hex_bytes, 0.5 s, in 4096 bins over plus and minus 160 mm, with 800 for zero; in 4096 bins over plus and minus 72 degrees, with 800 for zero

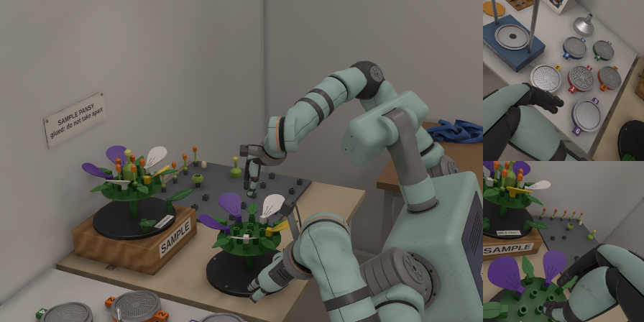R -3 667 1340, -28 96 -7, -19 1 98, 13, tips 13 21 105, 13 58 105, 6 36 62. L 36 642 963, 2 47 88, 72 -62 31, 81, tips 13 10 103, 18 -89 104, 3 -90 105. Base. Camera 1680, -1 41 91, 100 3 0

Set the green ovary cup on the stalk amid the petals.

80282680E800800800D62800800800800800800800800800818803821800800800000800800800800800800800800800C113918F3
